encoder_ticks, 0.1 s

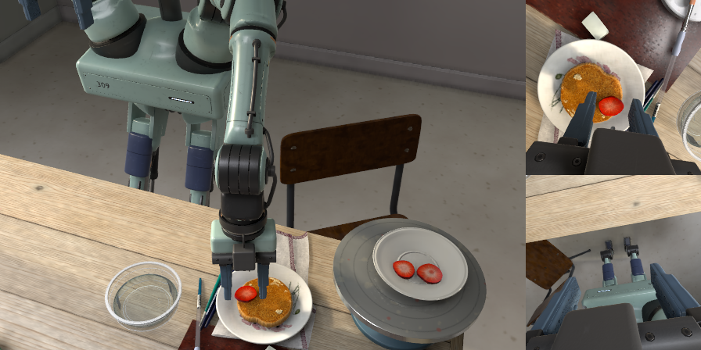R joints -37 16 8 90 -21 85 48, 297 9 361, 0 0 -100, 0 -100 0, 94. L joints 21 47 0 63 -20 49 8, 513 414 55, 15 6 -99, 35 -93 0, 45. Torso joints 318. Camera 985 597 746, -71 -23 -66, -31 95 0
1628,2227,2143,3073,1812,3014,2593,94,2283,2584,2044,2762,1816,2608,2139,45,318

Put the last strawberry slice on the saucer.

1628,2226,2143,3073,1812,3014,2593,94,2288,2598,2042,2763,1815,2590,2138,45,318
